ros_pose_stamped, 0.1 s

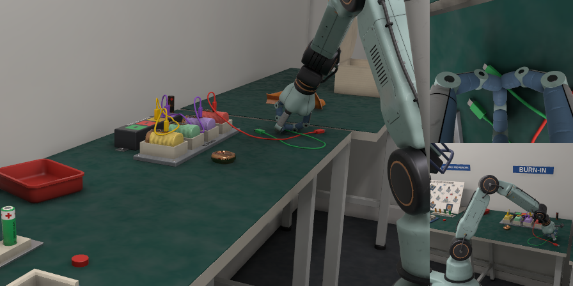R 404 -444 4, 44 -31 -84, -70 48 -54, 0, tips 0 -7 131, 8 3 133, -8 3 132. Base. Camera -85 1070 381, 40 -88 -26, -91 -42 3
pose: {position: {x: 0.4045, y: -0.4436, z: 0.0042}, orientation: {x: -0.448, y: 0.849, z: -0.249, w: 0.129}}
gripper: {position: 0.0001}
thumb: {thumb_x: 0.0000, thumb_y: -0.0071, thumb_z: 0.1307}
index: {index_x: 0.0081, index_y: 0.0026, index_z: 0.1326}
middle: {middle_x: -0.0081, middle_y: 0.0026, middle_z: 0.1323}
base: {forward: 0.0000, left: 0.0000, turn_left: 0.000}

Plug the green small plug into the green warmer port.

pose: {position: {x: 0.4054, y: -0.4442, z: 0.0008}, orientation: {x: -0.448, y: 0.849, z: -0.249, w: 0.130}}
gripper: {position: 0.0204}
thumb: {thumb_x: 0.0000, thumb_y: 0.0115, thumb_z: 0.1152}
index: {index_x: -0.0189, index_y: -0.0113, index_z: 0.1028}
middle: {middle_x: 0.0188, middle_y: -0.0103, middle_z: 0.1035}
base: {forward: 0.0000, left: 0.0002, turn_left: 0.000}
